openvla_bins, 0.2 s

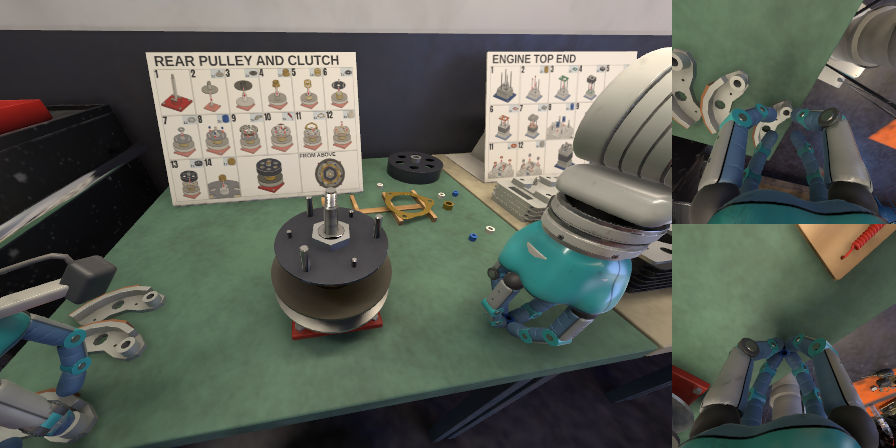R 202 109 261, 0 79 62, 17 61 -77, 7, tips 0 -10 123, 11 0 123, 0 11 123, -10 0 123. L -236 149 176, 1 80 60, 98 12 -17, 26, tips 0 19 123, 20 0 123, 0 -20 123, -19 0 123. Base. Head -9 38. Camera 271, 0 -79 -62

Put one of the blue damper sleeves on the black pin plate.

117 107 119 128 127 127 0 128 128 128 128 128 128 128 128 128 128 128 128 128 128 128 128 128 128 53 128 128 128 128 128 128 128 128 128 128 128 128 128 128 128 128 128
